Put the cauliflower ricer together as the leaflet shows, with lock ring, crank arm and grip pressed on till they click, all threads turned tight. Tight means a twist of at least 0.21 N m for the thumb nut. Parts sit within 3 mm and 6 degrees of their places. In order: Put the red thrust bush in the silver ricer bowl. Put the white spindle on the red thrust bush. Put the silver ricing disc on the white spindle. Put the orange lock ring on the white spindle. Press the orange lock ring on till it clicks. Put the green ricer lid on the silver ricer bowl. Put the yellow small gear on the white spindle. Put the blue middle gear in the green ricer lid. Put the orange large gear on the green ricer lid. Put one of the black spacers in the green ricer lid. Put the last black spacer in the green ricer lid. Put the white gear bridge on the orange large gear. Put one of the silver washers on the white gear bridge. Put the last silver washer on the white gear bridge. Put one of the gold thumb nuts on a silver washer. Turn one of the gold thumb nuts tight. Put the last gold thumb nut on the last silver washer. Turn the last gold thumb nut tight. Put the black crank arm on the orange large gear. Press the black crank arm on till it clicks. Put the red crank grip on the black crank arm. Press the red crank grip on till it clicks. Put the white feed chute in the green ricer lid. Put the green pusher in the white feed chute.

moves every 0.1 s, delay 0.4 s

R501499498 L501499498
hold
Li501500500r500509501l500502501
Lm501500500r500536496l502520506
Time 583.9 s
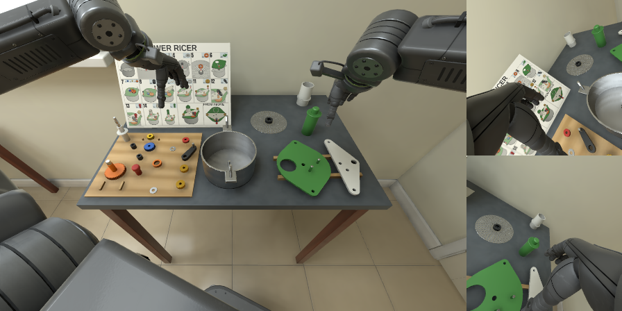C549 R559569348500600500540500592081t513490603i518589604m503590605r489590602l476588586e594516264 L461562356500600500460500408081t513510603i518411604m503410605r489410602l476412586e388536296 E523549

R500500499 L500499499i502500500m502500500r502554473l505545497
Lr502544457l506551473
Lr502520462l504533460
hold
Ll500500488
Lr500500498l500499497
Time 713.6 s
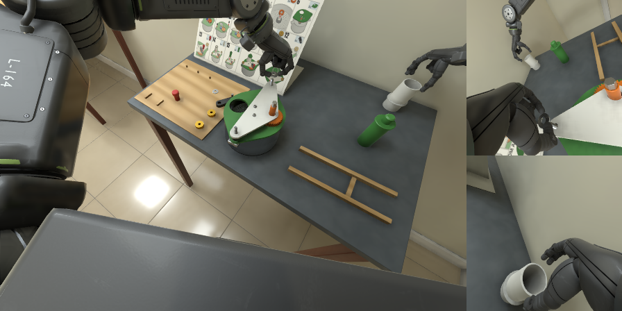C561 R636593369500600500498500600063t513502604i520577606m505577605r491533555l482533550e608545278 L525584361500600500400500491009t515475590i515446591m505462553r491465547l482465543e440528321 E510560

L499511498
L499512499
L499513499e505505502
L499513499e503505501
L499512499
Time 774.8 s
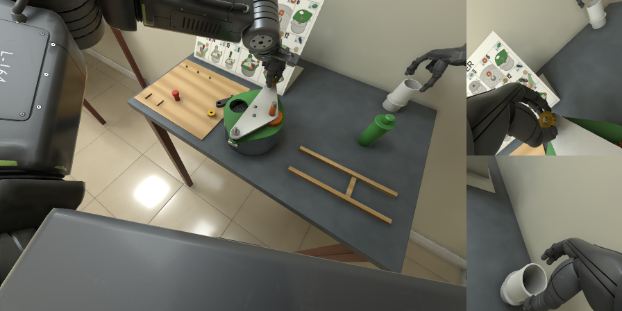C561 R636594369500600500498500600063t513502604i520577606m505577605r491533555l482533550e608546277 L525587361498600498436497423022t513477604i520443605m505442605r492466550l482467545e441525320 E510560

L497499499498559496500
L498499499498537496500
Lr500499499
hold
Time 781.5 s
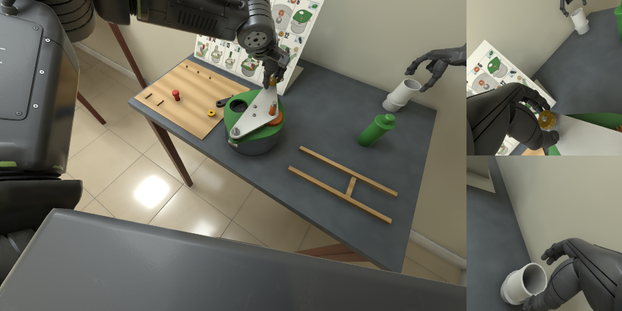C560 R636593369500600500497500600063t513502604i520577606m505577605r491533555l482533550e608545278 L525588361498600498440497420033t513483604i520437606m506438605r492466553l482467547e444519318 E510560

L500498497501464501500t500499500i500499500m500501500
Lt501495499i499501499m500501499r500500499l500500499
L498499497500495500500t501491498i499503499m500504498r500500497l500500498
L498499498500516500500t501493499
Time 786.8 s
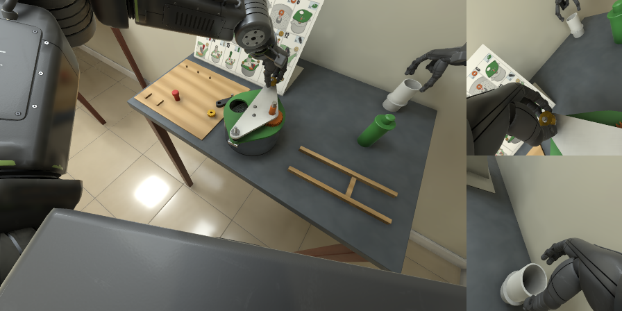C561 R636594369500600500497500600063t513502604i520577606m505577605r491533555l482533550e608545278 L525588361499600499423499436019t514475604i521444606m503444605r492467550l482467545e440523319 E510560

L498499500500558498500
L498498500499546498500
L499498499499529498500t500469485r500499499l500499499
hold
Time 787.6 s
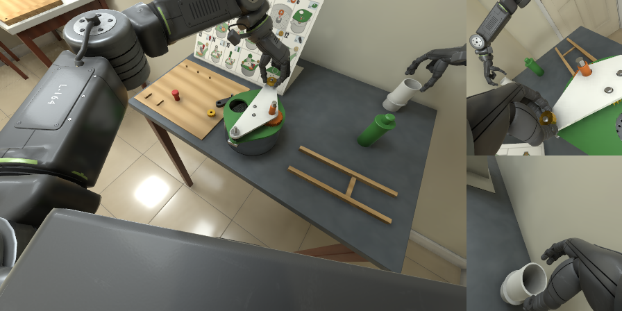C560 R636593369500600500498500600063t513502604i520577606m505577605r491533555l482533550e608545278 L525588362500600500407500537019t515476604i521444606m503444605r492465548l482465543e448544324 E510560

Lt498474489i497516494m501514494r500499500
Lt499490497i499506498m501505498r501500500
Lt501500500i500499500m500499500
L498498499t501501500i500499500r500501500
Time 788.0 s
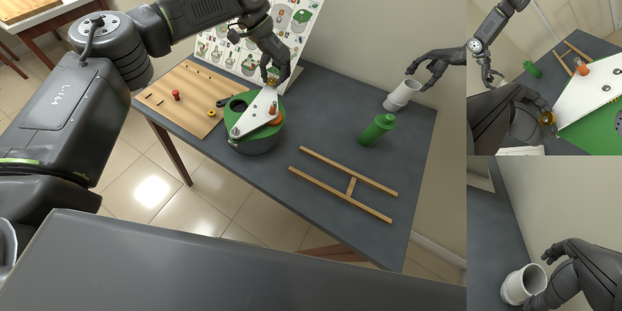C561 R636593369500600500498500600063t513502604i520577606m505577605r491533555l482533550e608545278 L525588361500600500408500540019t515476604i521444606m503444605r491464547l482464543e449545323 E510560

L498498499t500501500i500498500m499498500
Lt500501500i500498500m500498500
L498499499500497500500t500505500i500496500m500495500r500500501l500501501
L499500498500479500500t499506500i499496500m501495500r500502502l500501503
L499500498501457501500t498504500m502497500r500501505l500502504e464485498
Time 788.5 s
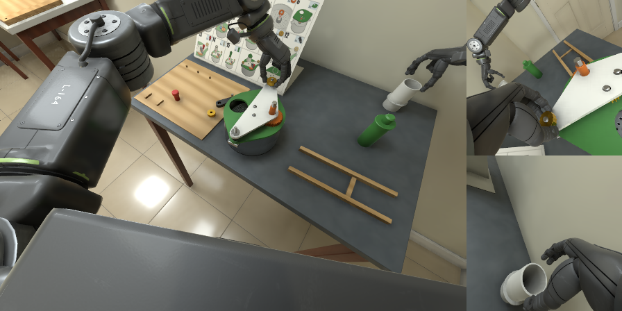C561 R636593369500600500498500600063t513502604i520577606m505577605r491533555l482533550e608545278 L525587361500600500408500540023t515478604i521442606m503443605r492464547l482464543e449545323 E510560

L498500497501440500500i499499500m502500500l500501502e458470495
L499499496501431499500r500500503l501502503
L500499496500430497500t499500500r500500502e490442488
L501498496500431497500t499499500i500503500m500501500r500500503l500501503
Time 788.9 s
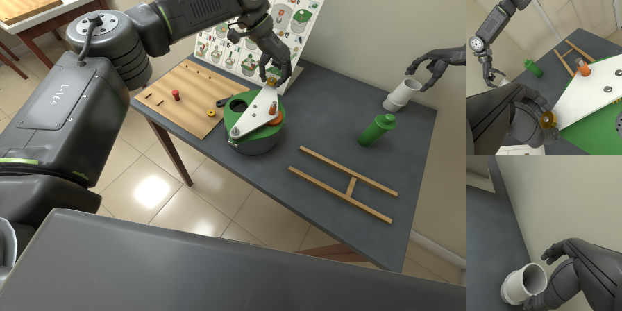C561 R636593369500600500498500600063t513502604i520577606m505577605r491533555l482533550e608545278 L525587362500600500406500534031t515482604i521438606m503438605r492465548l482465544e448544323 E510560

L500498498500447496500t499493500i500507500m500507500
L499498499501467497500t500489500m500511500
Lt500495500i500507500m500505500
Li500503499
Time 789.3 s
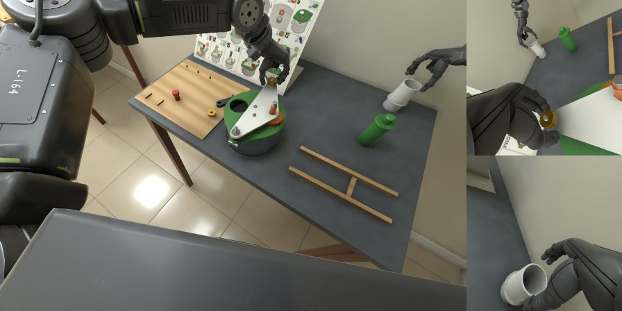C561 R637593369500600500497500600063t513502604i520577606m505577605r491533555l482533550e609545278 L525588362497600501406498466033t513483604i520437606m505438605r492466553l482468548e438532321 E510560

Lt502485495i499509497m500509496r500500499l501499499
L498499499500499500500t503473489i498515495m499515493r500500497l501499498
Lt504467484i497519493m499518491
Lt504468485l500500498
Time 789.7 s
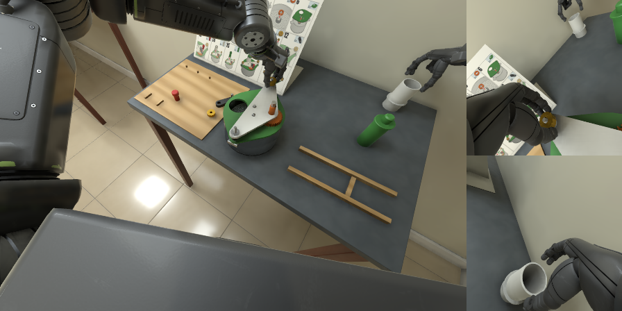C560 R636594369500600500498500600063t513502604i520577606m505577605r491533555l482533550e608545278 L525587361500600500431500428023t512478605i520443606m505442607r492466555l482468550e441520318 E510560

L498499499499512500500t504468485i497519493m500518492r500500498l500500498
L498499499499529500500r500500498
L498499500500543500500r500500498l500500498
L498499500500551499500
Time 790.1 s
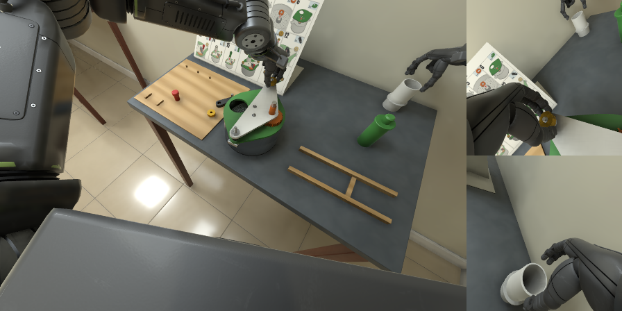C560 R636593369500600500498500600063t513502604i520577606m505577605r491533555l482533550e608545278 L525588361500600500432500427019t513476604i521445605m504443605r492466553l483467548e441520318 E510560

L498499500500555499500t502468485r500500498l500499498
L497499500500556499500
L498499499500557498500e526537506
L498499499500557498500r499499499l500499499
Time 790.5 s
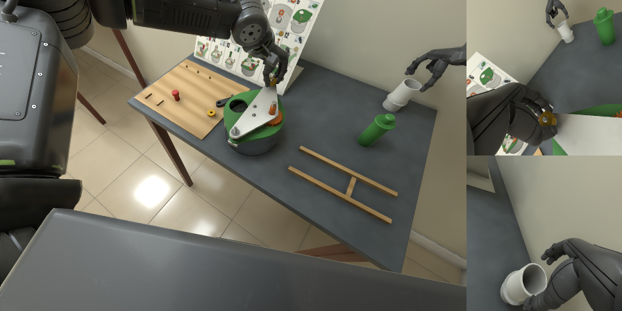C561 R636593369500600500498500600063t513502604i520577606m505577605r491533555l482533550e608545278 L525588361499600499417499444019t514476604i522445605m505444605r492466550l482467546e438525320 E510560

L498498498500545498500
L498499498500529498500t494469485
hold
Lt490470485i496520492r500499499
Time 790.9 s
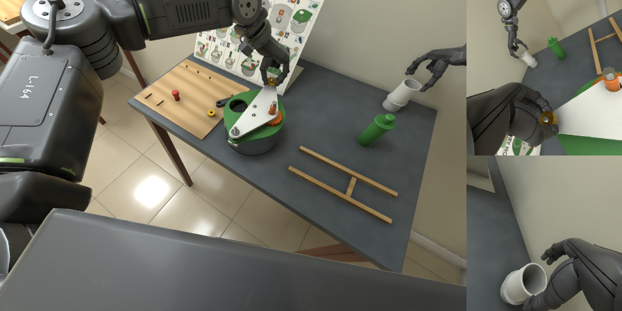C561 R636593369500600500498500600063t513502604i520577606m505577605r491533555l482533550e608545278 L525588362498600499400498500018t518476604i522444606m504445605r492466549l482466544e440540323 E510560

L498498498501502500500
Lt488471485r500499499
hold
Lt491472487i496517494m501514494
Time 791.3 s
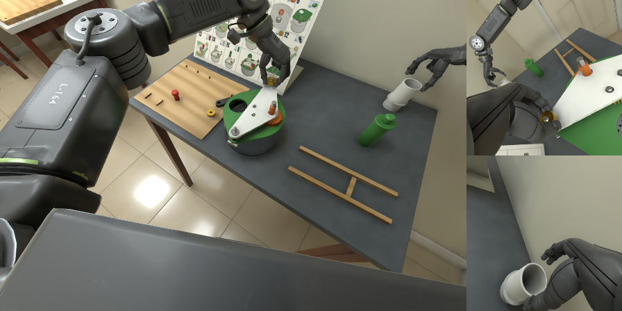C561 R636593369500600500498500600063t513502604i520577606m505577605r491533555l482533550e608545277 L525587362500600499407501538016t523474604i521444606m504446605r491465548l482465543e449544323 E510560

Lt495487496i498508498m501507498
Lt501500500i500499500m500501500
L498498498t500501500m500499500
Lt500501500i500499500m500498500
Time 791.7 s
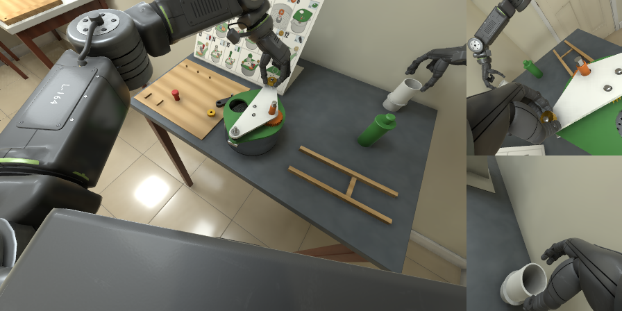C561 R636593369500600500498500600063t513502604i520577606m505577605r491533555l482533550e608545277 L525587362500600500408501539016t522474604i522445605m504446605r491464547l482465543e449544323 E510560

Lt499502500i500499500
Lt499503500i500497500m500497499
L498499499t495507500i499495499m501493499r500501504l500502502
Lt493506500m501493499r500501503l501502503
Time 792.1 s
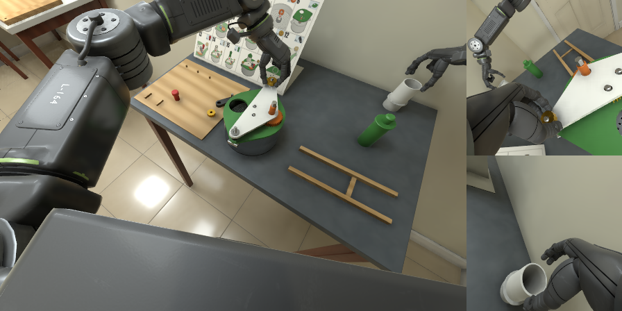C561 R636593369500600500497500600063t513502604i520577606m505577605r491533555l482533550e608545277 L525587362500600500408500539020t523476604i522443606m503444606r491464547l482465543e449544323 E510560

L498499499500485500500t493504501i499498500m502497500r500500504l500501505
L499500498500465501500t495502500i499500500m501501500r500501504e471488499
L498500497500448500500t496501500r500501504l500501502
L499499496500440499500t497498500i499501500m501500500r500501504l501501503e468463494
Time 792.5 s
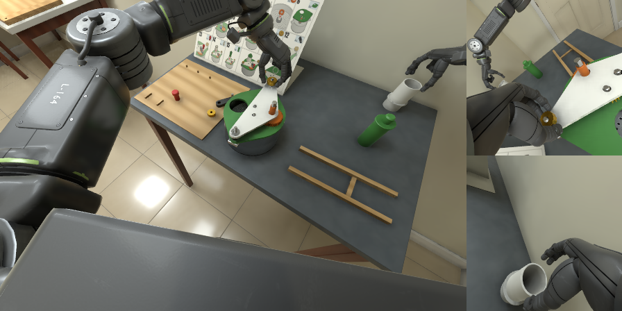C561 R636593369500600500498500600063t513502604i520577606m505577605r491533555l482533550e608545278 L525587362500600500408500539029t520480604i521439605m504438605r491465549l482466544e449544323 E510560

L499499496500451498500t498493500i499506500m500505500
L500499497500469497500t500489500i500511500m500511500r500500501
Lt501495499i500502500m500503500l500499500
Lt502486496i499506498m500505498r500500498l500500498
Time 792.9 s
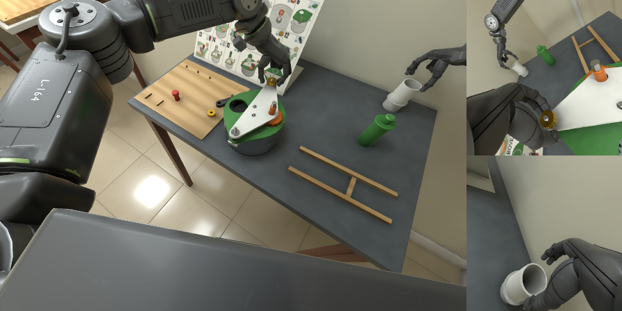C561 R636593369500600500497500600063t513502604i520577606m505577605r491533555l482533550e608545278 L524588362498600500400498503033t514483604i520438605m505438605r492466554l482467548e442541323 E510560

L498499499t503474489i498511496m500510495
L498499498500500500500t504469486i498514495m499514494r500500497l501500498
L499499499500510500500l501499498
L499499499500523500500t504469486i498518494m499517493r500500498
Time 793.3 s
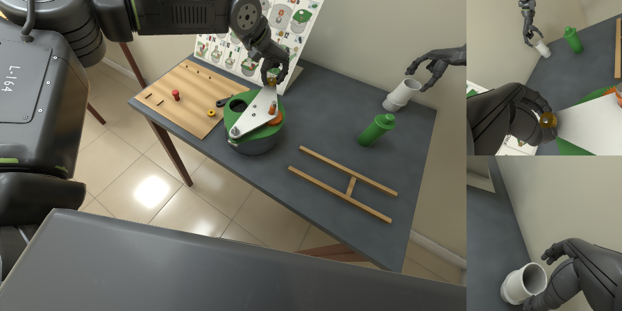C560 R636593369500600500497500600063t513502604i520577606m505577605r491533555l482533550e608545278 L525587361500600500405500469023t512478604i520443606m505442605r492466555l482467550e437532322 E510560

L499499500500534500500r500500498l500500498
L499499500500541500500r500500498l500500498
L499499499500544500500
L499499499500544499500t499469485i496517494m501514494r500500498l500500498e538519503
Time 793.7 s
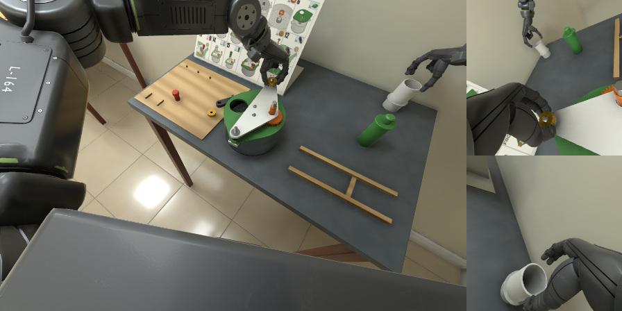C560 R636593369500600500497500600063t513502604i520577606m505577605r491533555l482533550e608545278 L525588361500600500404500473020t512475604i520443605m504442605r492466552l483467547e437532321 E510560

L499499498500535499500
L498499497500522499500t493470485i497519493r500499498l500499498
L498499497500511499500t490470486m501512495
hold
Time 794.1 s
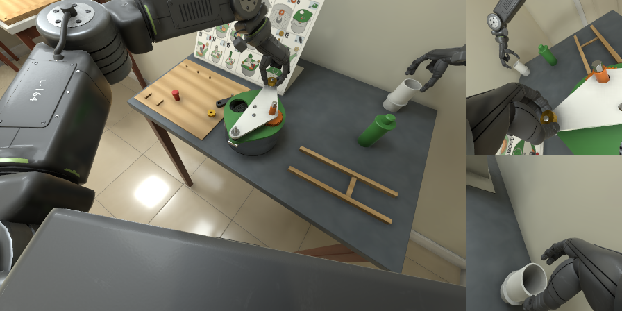C561 R636593369500600500498500600063t513502604i520577606m505577605r491533555l482533550e608545277 L525588362499600500401499515017t520474604i521443605m503445604r492466550l482467545e441541323 E510560

Lt488471486i498517494r500499499l500499499
L498499498
Lt492473487i497515495m500512495
Lt495488496i499507498m501506498
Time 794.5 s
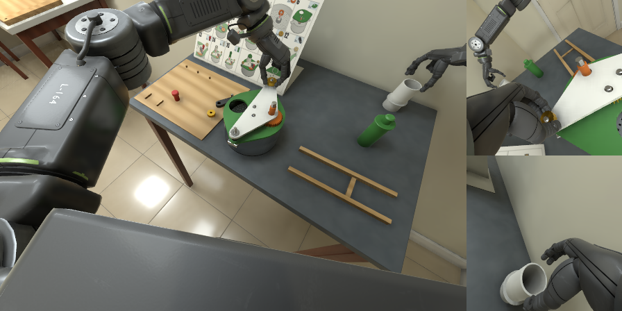C561 R636594369500600500498500600063t513502604i520577606m505577605r491533555l482533550e608545277 L525588361500600500408500538016t522474603i520444605m504445604r492466548l482466543e449544323 E510560

L498498499t501500500i500499500m501500500r500501501l500501501
Lt500501500m501499500
Lt499502500i500499500m500499500
Lt499502500i500499500m500498500
Lt499504500i500497500m500497500
Lt495511501i500491500m501491500r500500502l501501503
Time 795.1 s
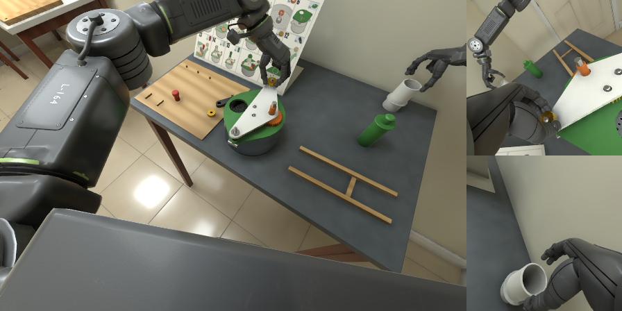C561 R636594369500600500498500600063t513502604i520577606m505577605r491533555l482533550e608545278 L525588362500600500408500539018t523474604i521443605m504444605r492465548l482465543e449544323 E510560

Lt493510501m501490500r500499504
L499490499500499500500t493507501i499496500m501495500r500500504
L499478499500497500500t495503500i499500500l500500501
L496463498500492500500t497501500r500500502l500500501
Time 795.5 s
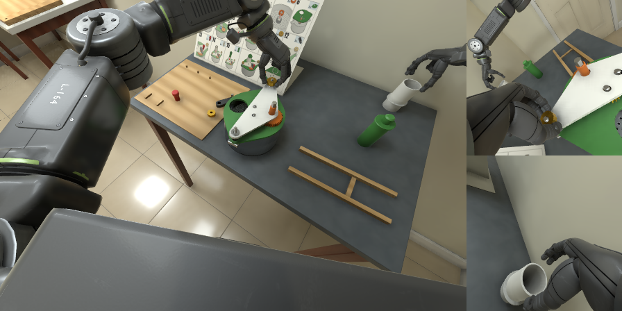C561 R636594369500600500498500600063t513502604i520577606m505577605r491533555l482533550e608545278 L525587362500600500408500539023t523476604i521441605m504442605r492466548l481466544e449544323 E510560

L491450498500485500500t497498500i500501500r500500503l500500504e484472497
L483446497500479500500t498496500i500501500m500501500l500500503e472467495
L476449496500476500500t500487498i500506500m500506499r499500500l500500501
L468459495500475500500t500500499i500502500m500503500r500500501l500500501
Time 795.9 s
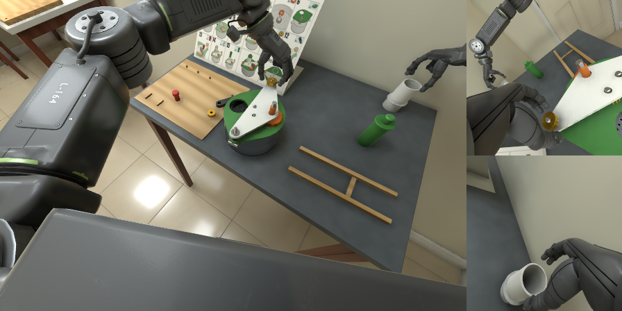C561 R636594369500600500497500600063t513502604i520577606m505577605r491533555l482533550e608545278 L525585362500600500408500539040t515487605i520434605m505433605r492466552l482467547e449543323 E510560

L461471495500475500500t500503500
L457484495500475500500
L455495495500475499500e448490483
L456506495500474499500e452492482
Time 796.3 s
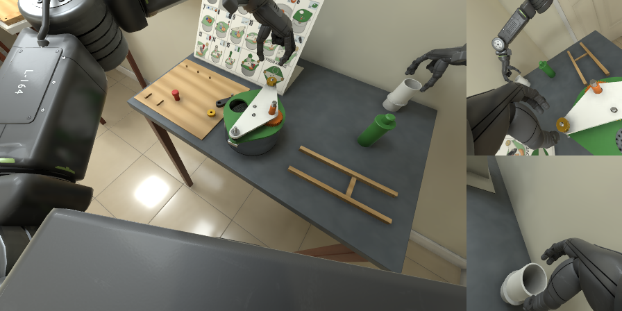C561 R636593369500600500497500600063t513502604i520577606m505577605r491533555l482533550e608545278 L521569361500600500402500520034t513482604i520436605m505435605r492466555l482467550e441533322 E510560

L457513495499474500500
L460520495499474500500
L463524495499475500500
L466528495500475500500
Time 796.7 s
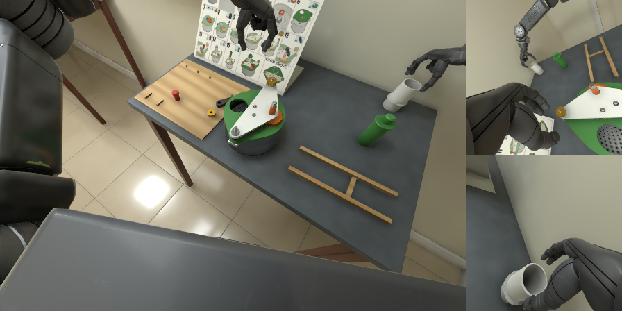C560 R636593369500600500497500600063t513502604i520577606m505577605r491533555l482533550e608545278 L508562360500600500400500492035t513484604i520437605m505437605r492466556l482467550e425528318 E510560

L469532495500475500500
L471535496500475500500e479502487
L474538496500474500500
L477543496500474500500
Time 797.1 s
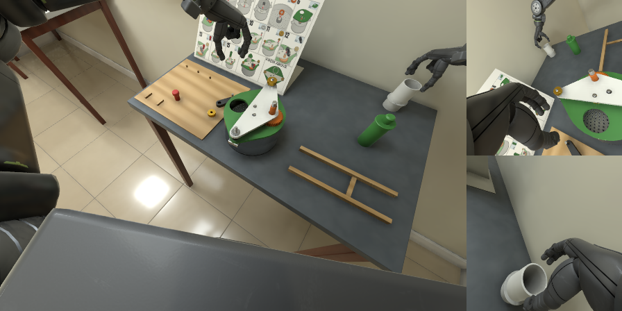C560 R636593369500600500497500600063t513502604i520577606m505577605r491533555l482533550e608545278 L496568359500600500407500464035t513485604i520436605m505437605r492466556l482467550e411526312 E510560

L480547497500474500500
L483553497500475500500
L487558498500476500500
L491556498500480500500e504523509
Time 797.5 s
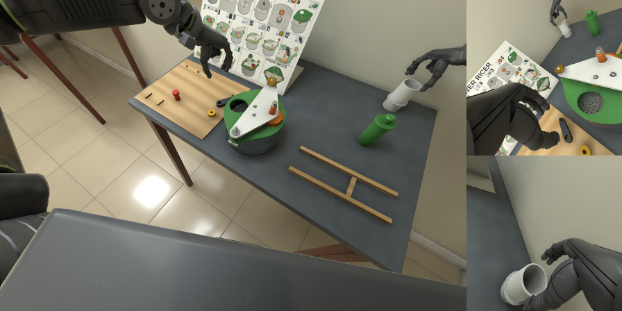C560 R636593369500600500497500600063t513502604i520577606m505577605r491533555l482533550e609545278 L486579359500600500420500440035t513485604i520436605m505437605r492466556l482467550e403527307 E510560

L495548498e506520509
L498534498e506513507
hold
hold
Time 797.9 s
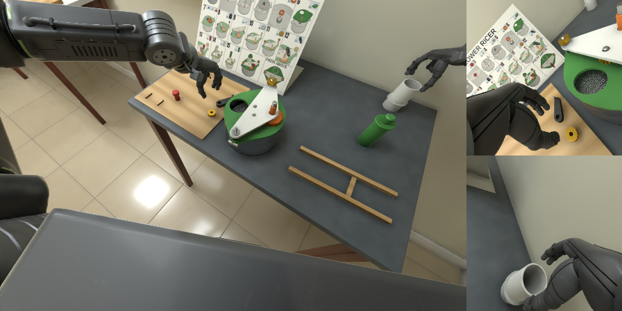C560 R636593369500600500498500600063t513502604i520577606m505577605r491533555l482533550e608545278 L481595358499600500440499420035t513485604i520436605m505437605r492466556l482467550e401532307 E510560

hold
hold
L500508499501499499500
L500516499
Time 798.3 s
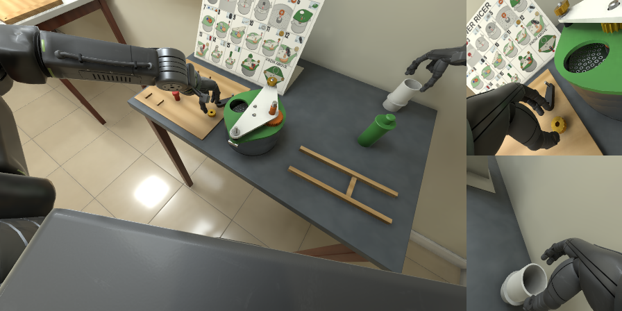C560 R636593369500600500498500600063t513502604i520577606m505577605r491533555l482533550e608545278 L480608358500600499449499414035t513485604i520436605m505437605r492466556l482467550e403537309 E510560

L500521498
L499520498
L499514498
hold
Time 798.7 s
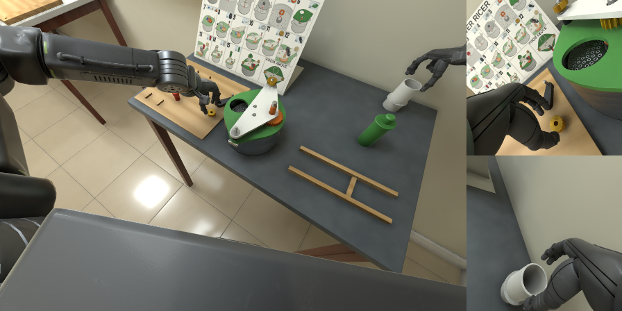C560 R636593369500600500498500600063t513502604i520577606m505577605r491533555l482533550e608545278 L480609358500600500449500414035t513485604i520436605m505437605r492466556l482467550e403537309 E510560

hold
Lt500497500i500503500m500503500
Lt500492500i500508500m500508500
Lt500498500i500502500m500501500
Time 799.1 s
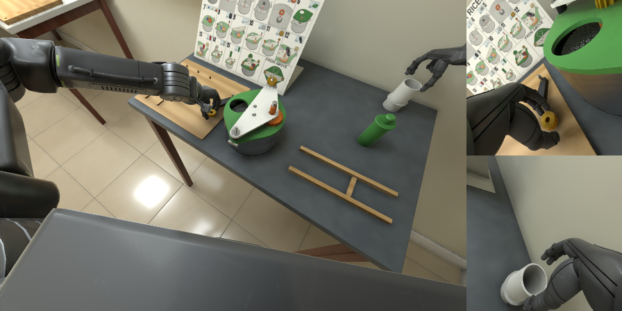C560 R636593369500600500498500600063t513502604i520577606m505577605r491533555l482533550e608545278 L480615357500600500450500413035t513485604i520436605m505437605r492466556l482467550e403541310 E510560

Lt500494499i500502499m500502499r500500499l500500499
Lt501489498i499505499m500505499r500500497l501500498
Lt501488497i499506499m500507498
Li499506499l501500498
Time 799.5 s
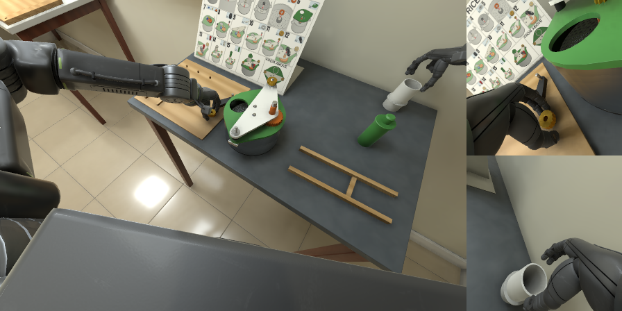C560 R636593369500600500498500600063t513502604i520577606m505577605r491533555l482533550e608545278 L480616357501600500450501413029t513482604i520440605m505440605r492466556l482467550e403542310 E510560

Lt501490498i500506499r499500498l501500498
L500498499r499500498
L500489499500498500500r500500498l500500498
L500477499500496500500r500500498l500500498
